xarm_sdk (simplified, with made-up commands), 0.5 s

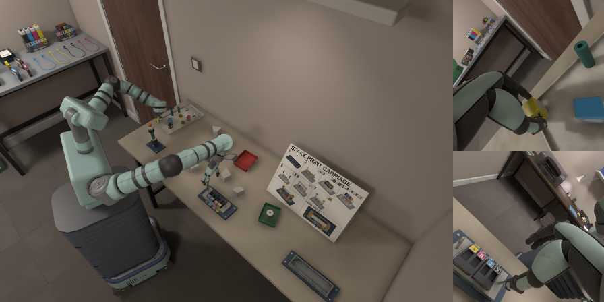R 523 -308 180, 0 1 -100, -96 -30 0, 63, tips 13 2 105, 18 77 106, 3 77 105. L 481 411 36, -1 1 -100, 19 -98 -1, 24, tips 13 -14 105, 13 -65 106, 5 -37 62. Base. Camera 193 -1078 1314, 32 59 -74, 87 -49 -1
right.set_servo_cartesian([522.6, -308.3, 180.3, -180.0, 0.3, -72.7])
right.set_gripper_position(664)
right.move_thumb(12.5, 1.6, 104.7)
right.move_index(18.0, 77.1, 105.5)
right.move_middle(3.3, 77.2, 105.2)
left.set_servo_cartesian([480.9, 410.9, 36.0, -179.7, 0.2, 11.0])
left.set_gripper_position(255)
left.move_thumb(13.1, -14.1, 104.6)
left.move_index(12.7, -65.0, 105.8)
left.move_middle(5.0, -36.8, 62.3)
base.move(0.0, 0.0, 0.0)

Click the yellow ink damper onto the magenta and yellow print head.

right.move_thumb(12.5, 1.0, 104.7)
right.move_index(18.0, 76.8, 105.5)
right.move_middle(3.2, 77.0, 105.2)
left.set_servo_cartesian([480.7, 410.9, 34.6, -179.7, 0.2, 10.9])
left.set_gripper_position(162)
left.move_thumb(13.1, -19.1, 104.6)
left.move_index(12.7, -58.0, 105.8)
left.move_middle(5.0, -37.0, 62.4)
